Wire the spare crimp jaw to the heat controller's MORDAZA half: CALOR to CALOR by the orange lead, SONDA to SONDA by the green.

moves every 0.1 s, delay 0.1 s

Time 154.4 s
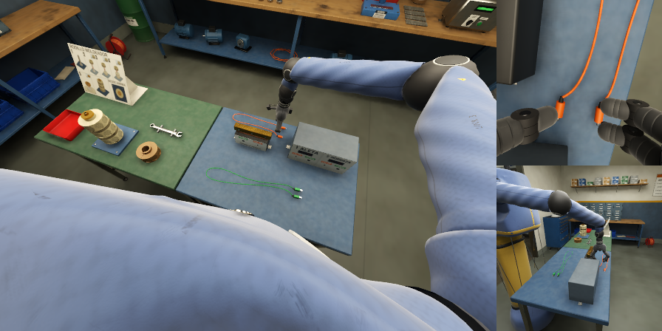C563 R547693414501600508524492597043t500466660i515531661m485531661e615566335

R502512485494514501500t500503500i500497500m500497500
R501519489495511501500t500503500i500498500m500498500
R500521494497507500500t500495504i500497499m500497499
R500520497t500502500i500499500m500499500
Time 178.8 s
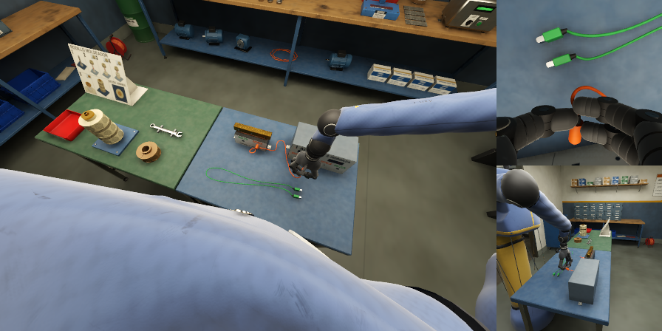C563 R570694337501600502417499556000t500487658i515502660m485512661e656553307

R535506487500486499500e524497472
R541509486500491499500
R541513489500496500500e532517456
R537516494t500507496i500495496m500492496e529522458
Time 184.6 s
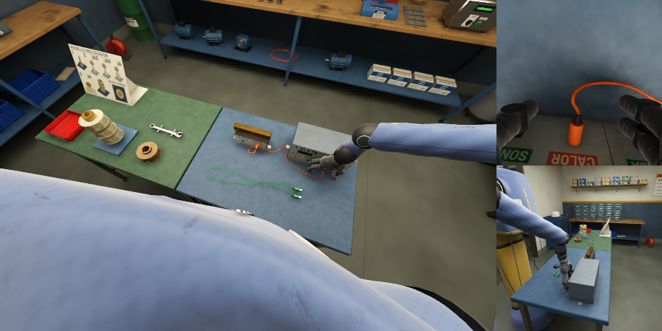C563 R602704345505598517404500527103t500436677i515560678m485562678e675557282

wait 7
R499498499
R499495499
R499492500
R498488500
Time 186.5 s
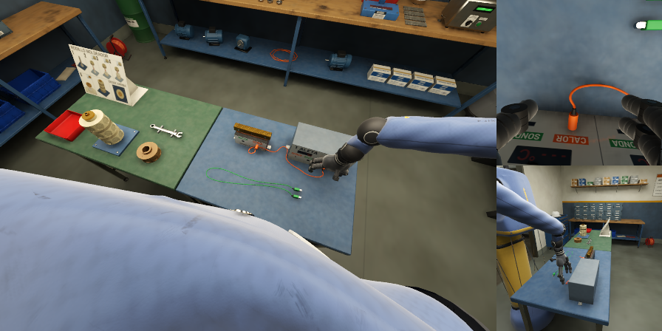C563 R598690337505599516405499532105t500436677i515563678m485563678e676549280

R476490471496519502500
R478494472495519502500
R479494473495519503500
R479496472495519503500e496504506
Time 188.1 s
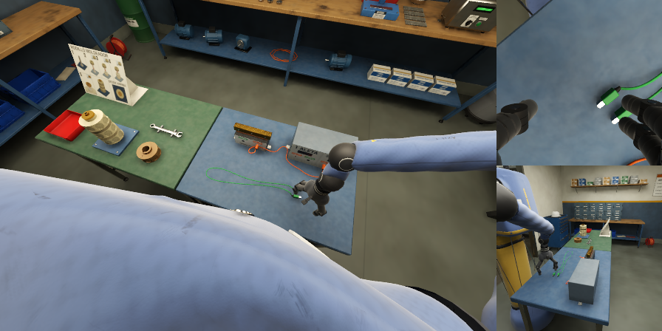C563 R572695300500600500448500585105t500436677i515563678m485563678e669563291

R501508498
R501512498
R501512499501499500500
R500511499
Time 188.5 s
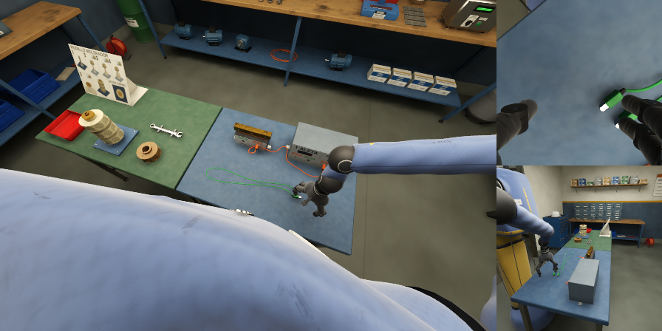C563 R573700300500600500447500585105t500436677i515563678m485563678e669566289

R499509498
R499507499
R499505500
R499502500
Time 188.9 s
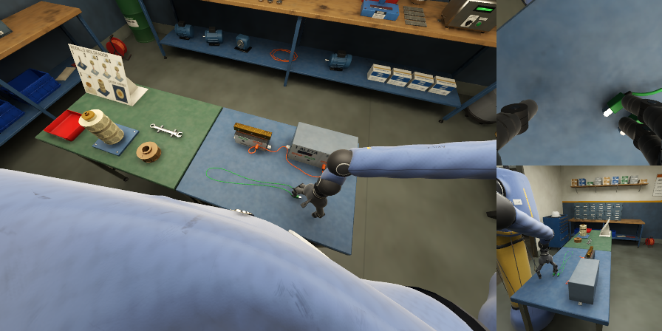C563 R573704300500600500446500584105t500436677i515563678m485563678e669570288

hold
hold
R499500500
R499501499
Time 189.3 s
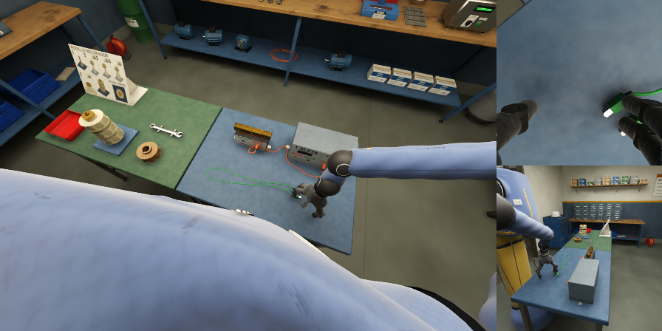C563 R573704300500600500446499584105t500436677i515563678m485563678e670570287

R498501498e500498501
R498501497e499498502
R497500496499500499500e498501502
R498500494
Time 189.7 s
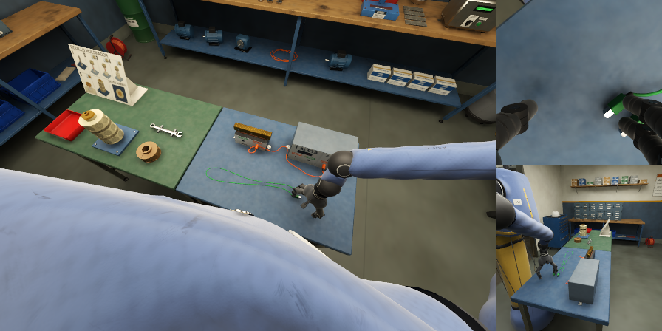C563 R573704299499600501447499585106t500436677i515564678m485563678e670569288

R498501494i500499501
R498502493i500498501
R497502492i500497501
R497503492
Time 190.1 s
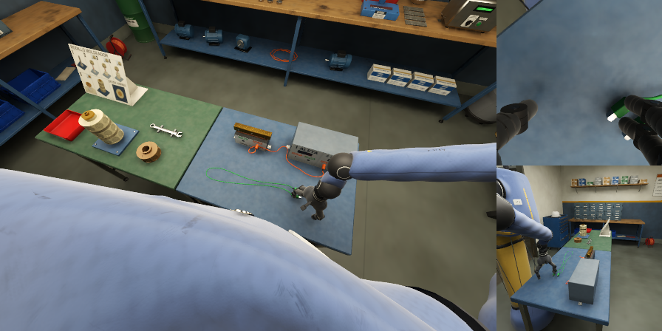C563 R572704297499600501447499585107t500436677i515566678m485563678e670570287

R497504492i500495501
R497504491i500494501
R497503492
R497501494i500498501
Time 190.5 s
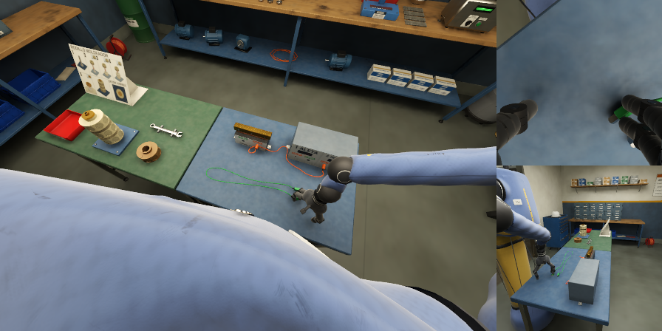C563 R572705294499600501447499584104t500436677i515562678m485563678e670572286

R498500495
R498500495i500502500
R498500496i500502499
R498500497
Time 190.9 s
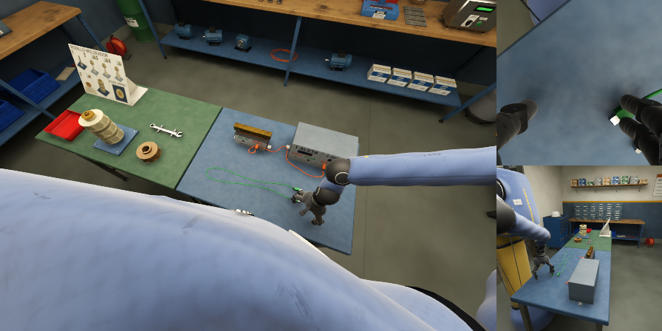C563 R571706292500600500447500584105t500436677i515562679m485564678e669573287

R499499498m500499500
R499497499
R498493499
R498488500
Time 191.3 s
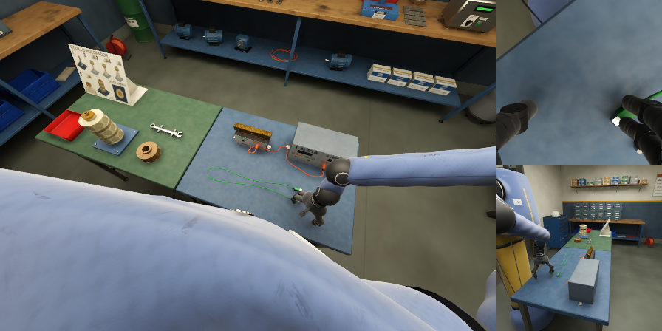C563 R571705291500600500447500585105t500436677i515563678m485563678e669573287

R499483500e503485500
R499481500e503484500
R498487499e503490499
hold
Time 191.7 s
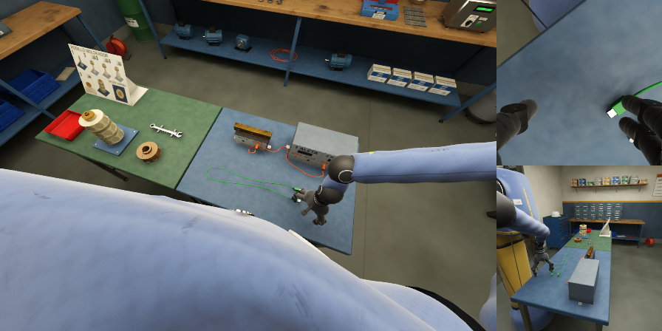C563 R571699291500600500447500585105t500436677i515563678m485563678e669569288

hold
R499499500
R499498501
R500495505
R500491510
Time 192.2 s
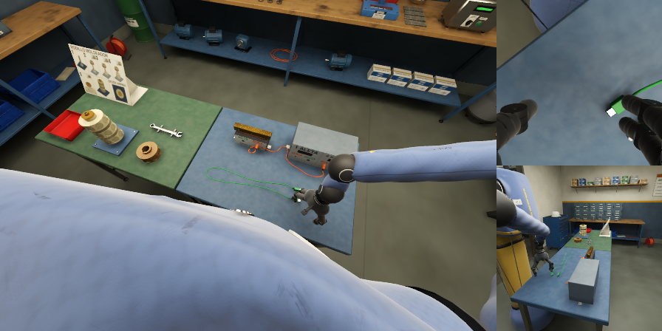C563 R571698292500600500447500585105t500436677i515563678m485563678e669567289

R501489516500501500500
R502490521
R502495522500501500500
R502500519e501494500
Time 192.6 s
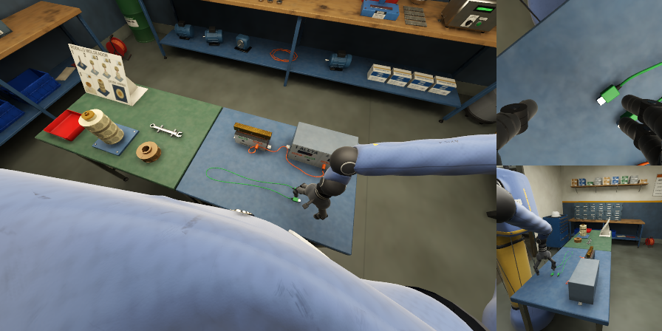C563 R572694298500600500447500585105t500436677i515563678m485563678e669563289

R501502515
R501502511
R500501506
hold
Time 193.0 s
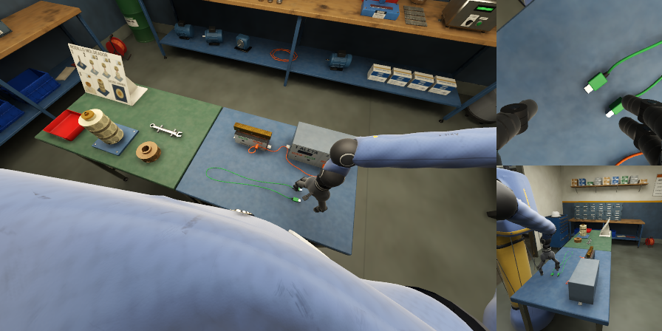C563 R573695305500600500448500585105t500436677i515563678m485563678e669561291

hold
hold
R499504499
R500509498
R501512498
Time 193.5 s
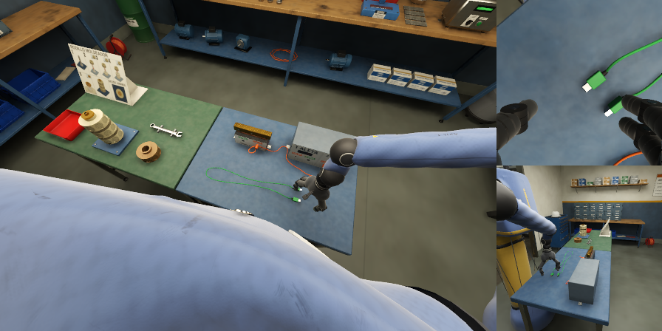C563 R573696305500600500448500585105t500436677i515563678m485563678e669562291

R500512498
R499511498
R499509498
R499507499
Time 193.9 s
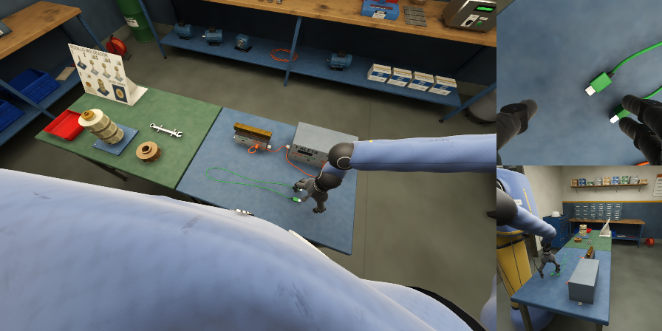C563 R574701305500600500448500585105t500436677i515563678m485563678e669567289

R499505500
R499502500
hold
hold
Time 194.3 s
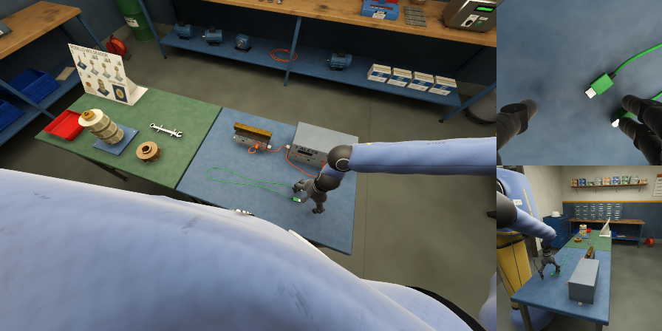C563 R574704305500600500448499585105t500436677i515563678m485563678e669569289

R500500501
R500500502
R500500504m500501501e499498501
R500500504e499496502
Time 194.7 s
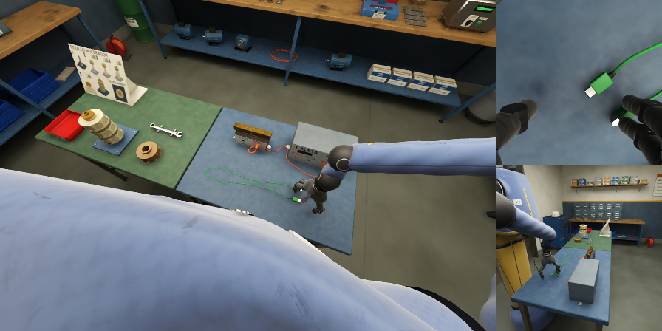C563 R574704305499600501447499585105t500436677i515563678m485562678e669568288

R500501505
R501502505
R501503506
R500503506m500500501
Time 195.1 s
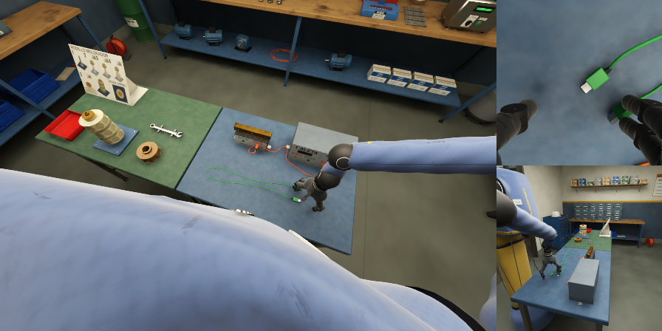C563 R575704307499600501448499585105t500436677i515563678m485564678e669568289

R500502506499500499500
R500501506m500498501
R500500506m500498500
R500500505m500497500
